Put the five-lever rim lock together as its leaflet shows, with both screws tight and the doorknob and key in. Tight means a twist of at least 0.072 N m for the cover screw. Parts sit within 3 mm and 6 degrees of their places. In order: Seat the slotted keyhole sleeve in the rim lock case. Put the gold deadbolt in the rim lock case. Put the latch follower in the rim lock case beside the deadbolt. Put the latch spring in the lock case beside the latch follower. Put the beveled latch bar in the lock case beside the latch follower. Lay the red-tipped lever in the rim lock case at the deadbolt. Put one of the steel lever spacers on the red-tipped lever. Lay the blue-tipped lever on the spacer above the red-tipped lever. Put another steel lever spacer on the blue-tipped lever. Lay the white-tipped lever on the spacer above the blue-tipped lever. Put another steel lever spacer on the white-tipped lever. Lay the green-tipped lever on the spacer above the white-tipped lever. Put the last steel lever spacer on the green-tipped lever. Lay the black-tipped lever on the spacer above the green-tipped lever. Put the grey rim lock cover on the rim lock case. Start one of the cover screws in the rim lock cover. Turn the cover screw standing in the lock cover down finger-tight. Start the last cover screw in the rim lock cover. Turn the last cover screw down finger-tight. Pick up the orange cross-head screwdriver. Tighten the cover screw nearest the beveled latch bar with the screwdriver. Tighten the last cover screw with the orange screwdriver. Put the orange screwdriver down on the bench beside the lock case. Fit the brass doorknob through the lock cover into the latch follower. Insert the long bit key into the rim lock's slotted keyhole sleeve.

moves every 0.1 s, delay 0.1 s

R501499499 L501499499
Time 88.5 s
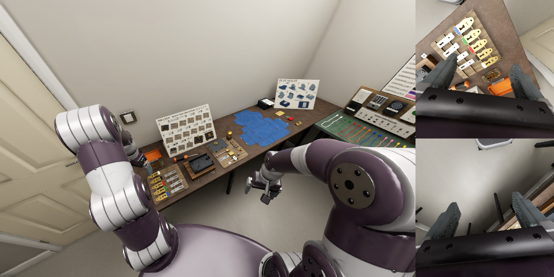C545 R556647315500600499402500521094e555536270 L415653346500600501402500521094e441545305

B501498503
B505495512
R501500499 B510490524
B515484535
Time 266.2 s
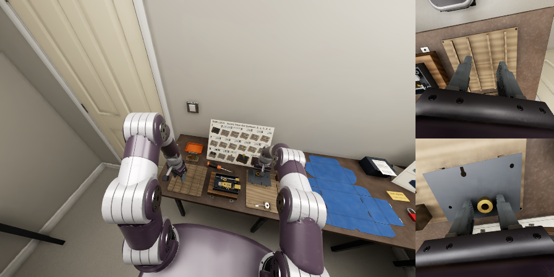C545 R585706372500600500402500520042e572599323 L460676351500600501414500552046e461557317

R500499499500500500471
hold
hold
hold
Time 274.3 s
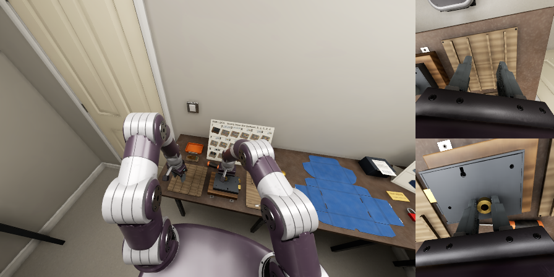C545 R529696358500600499402500520025e538582317 L461676351501600501414500552046e461557317

R501500499500500500515
R501500499500500500511
hold
hold
hold
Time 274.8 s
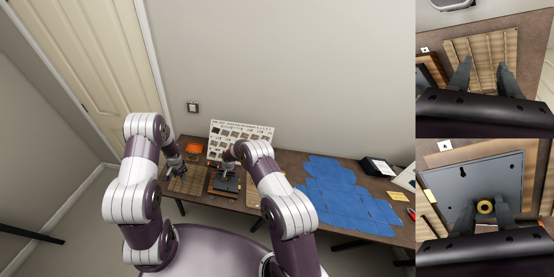C545 R529696358500600499402500520036e538582317 L461676351501600501414500552046e461557317

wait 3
R501500498
hold
hold
R501488498
R506477497
R524477494
R544485490
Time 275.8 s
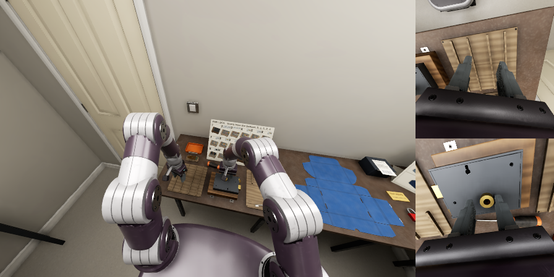C545 R533689357500600499402500520036e541576315 L461676351501600501414500552046e462557317

R556494489500500500500
R560500489
R561502488
R561503488500500499484
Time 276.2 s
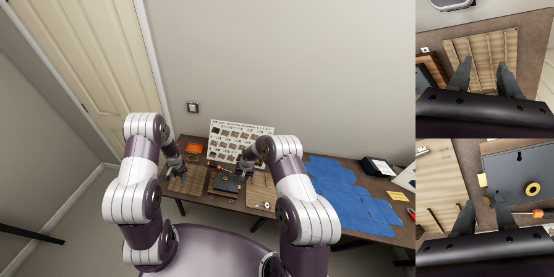C545 R557688353499600500402499520036e556572313 L460676351501600501414500552046e461557317

R561503487
R560502488
R561502488
R562503488
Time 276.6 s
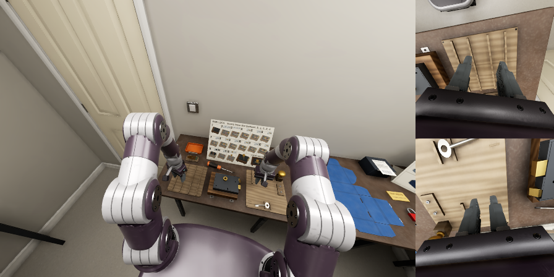C545 R583689348499600500402499520020e572573311 L460676351501600501414500552046e461557318

R561504488
R558507488501500499500
R550515490
R539523492
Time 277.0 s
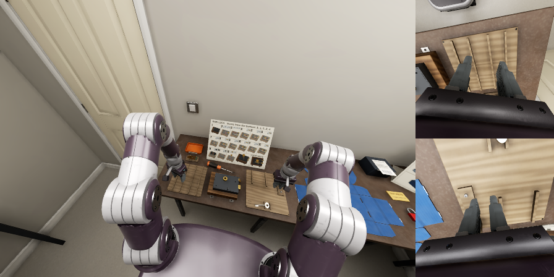C545 R606693344499600500402499520020e587578308 L460676351501600501414500552046e461557318

R524524495
R510519498
R502511499
hold
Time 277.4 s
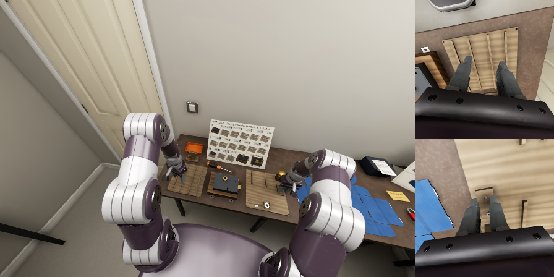C545 R613702342499600500402499520020e591586309 L460676351500600501414500552046e461557317

hold
hold
hold
hold
hold
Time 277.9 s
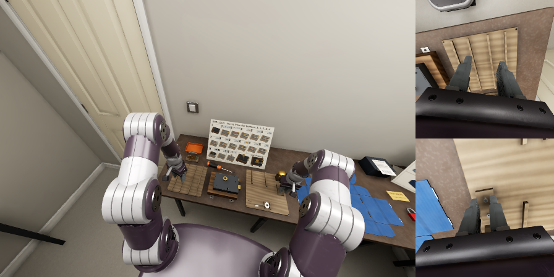C545 R613702342500600500402500520020e591586309 L460676351500600501414500552046e461557317

R499499500
hold
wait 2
R499504500
R499508500
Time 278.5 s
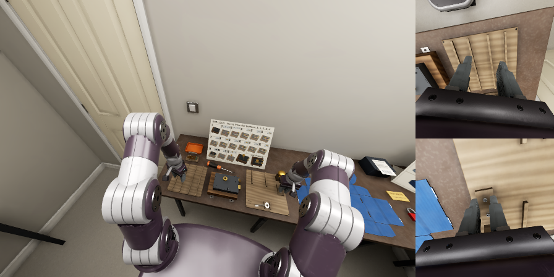C545 R613702343500600500402500520020e591587309 L460676351500600501414500552046e461557318

R499509500
R499508499
R499504499
hold
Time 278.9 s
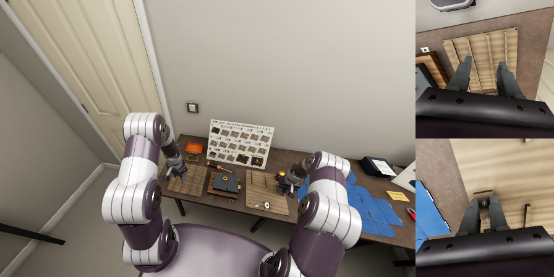C545 R612706343500600500402500520020e592589310 L460676351500600501414500552046e461557317

hold
R500499499500499500480
hold
hold
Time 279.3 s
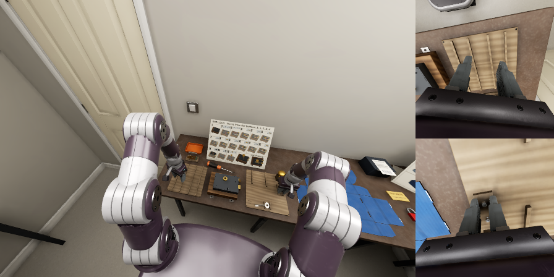C545 R613706343500600500402500519008e592589310 L460676351500600501414500552046e461557318

hold
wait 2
R499487499
R498473499
R494459499500498500500
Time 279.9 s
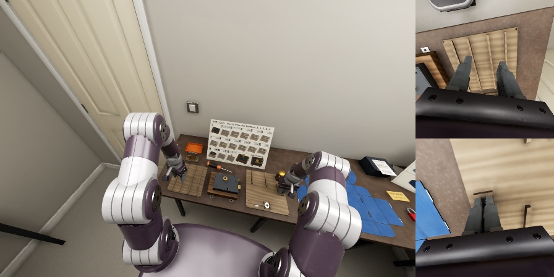C545 R612703343500600501402500519008e591585309 L460676351500600501414500552046e461557317

R488453499500493500500
R474465500499477500500
R461484501499461500500
R453495501499453500500
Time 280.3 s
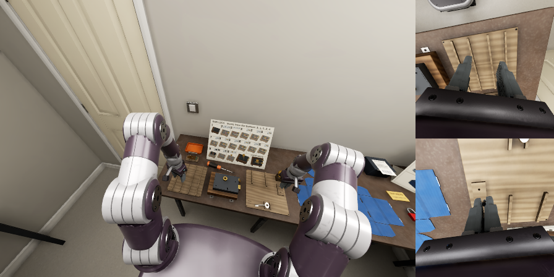C545 R607688344500600501400500504008e586574306 L460676351500600501414500552046e461557318

R450499502499451500500
R448499502500450500500
R448499501500450500500
R449499501500451500500
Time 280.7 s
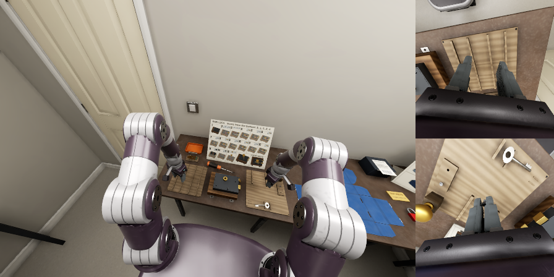C545 R586687344501600500422501437008e573570308 L460676351500600501414500552046e461557317

R448500501499451501500
R448500501499451501500
R449500502500451501500
R449499502500450501500
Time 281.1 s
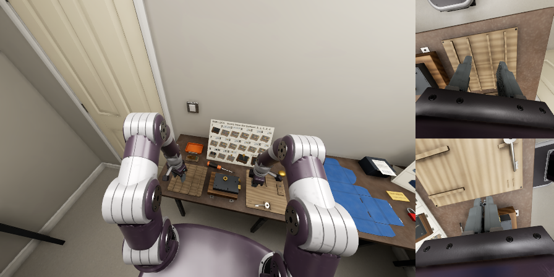C545 R562687345501600499493499400008e557569310 L460676351500600501414500552046e461557318

R448499501500450501500
R448499501500451501500
R448499501500451501500
R449500502500451501500
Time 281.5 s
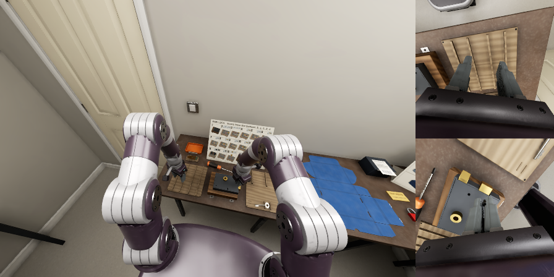C545 R540687346501600499562499421008e543569309 L461676351500600501414500552046e461557318

R450500502500451501500
R453500501499454501500
R459501500499460501500
R473505500500473501500
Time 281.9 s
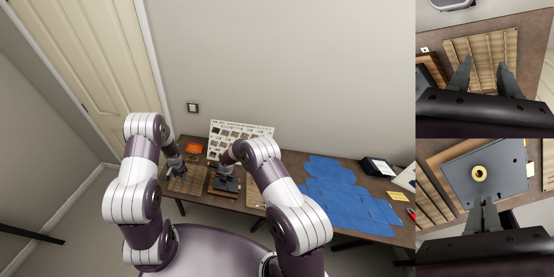C545 R522687347501600499596498472008e534572309 L461676351500600501414500552046e461557318

R487509500501487501500
R496511499
R499510499500499501500
hold
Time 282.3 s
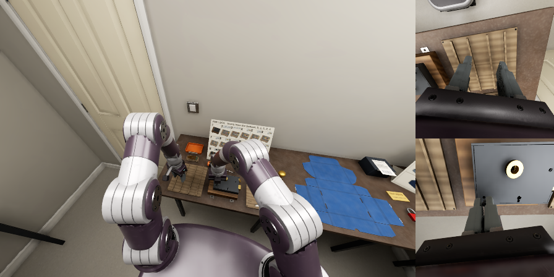C545 R515691348501600499600499497008e529576310 L461676351501600501414500552046e461557318

hold
R500499499
hold
hold
hold
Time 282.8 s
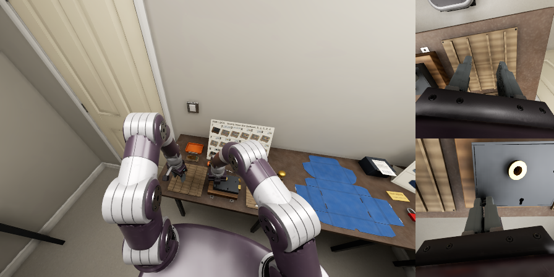C545 R514692348500600499600500497008e529577311 L461676351501600501414500552046e461557318

R502499499
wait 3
R501500499
R501501499
R501501499
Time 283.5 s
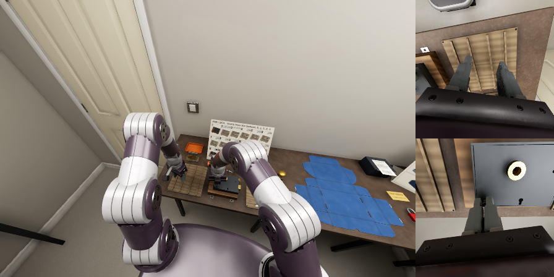C545 R515692348500600499600499497008e529577311 L461676351501600501414500552046e461557318

R501501499
hold
R500500498
hold
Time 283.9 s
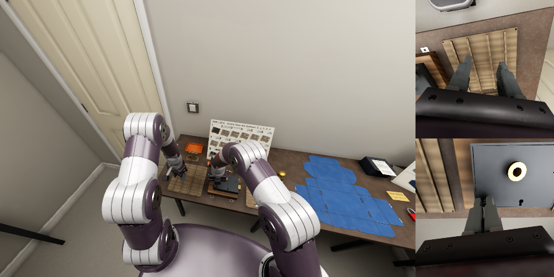C545 R515693348500600499600500497008e529577311 L461676351501600501414500552046e461557318

R501500498
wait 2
R501500498
hold
R501501499
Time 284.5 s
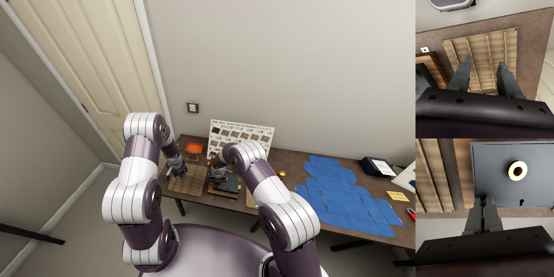C545 R515693347500600499600500497008e529577311 L461676351501600501414500552046e461557317

R501502499
hold
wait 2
R501498499
R500495499
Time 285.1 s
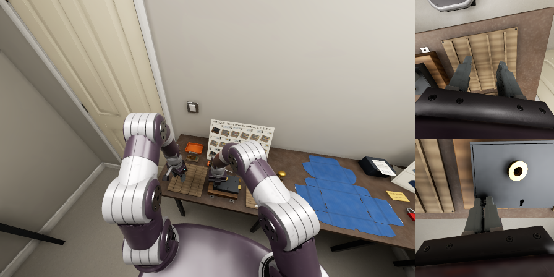C545 R515694348500600499600500497008e529578311 L461676351501600501414500552046e461558318

R500495499
hold
hold
hold
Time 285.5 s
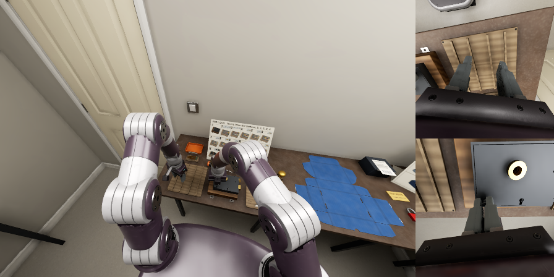C545 R515692348500600499600499497008e529577311 L461676351501600501414500552046e461557318

R501499500
R501500500501501500500
R500500500
R500500499
hold
